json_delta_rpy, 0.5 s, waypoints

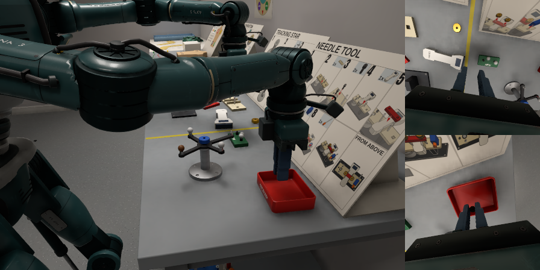R 606 -135 54, 0 0 -100, 1 -100 0, 13. L 570 197 133, 0 -1 -100, 0 -100 1, 26. Base. Camera 424 -627 361, 5 91 -40, 100 -7 -4

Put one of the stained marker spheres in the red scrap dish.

{"right": {"position": {"x": 4.5, "y": -3.8, "z": -22.6}, "grip": 0.00}, "left": {"position": {"x": 0.2, "y": -0.3, "z": 0.0}}}
